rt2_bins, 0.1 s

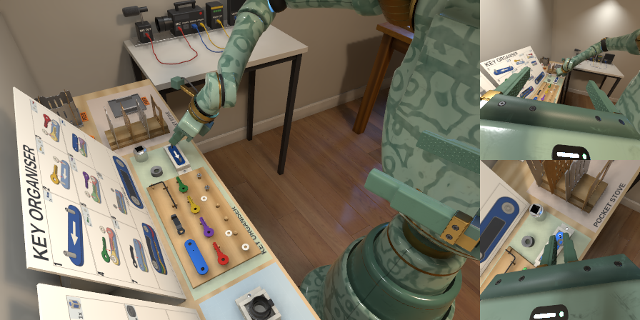R 440 -496 56, 43 -44 -79, -71 -70 1, 13. L 341 17 354, 21 -97 -7, -97 -21 -12, 110. Base. Camera 613 134 577, -37 -63 -69, -87 50 1

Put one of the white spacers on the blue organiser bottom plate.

0 131 126 127 128 128 128 235 128 128 128 128 128 128 0 128 128 128
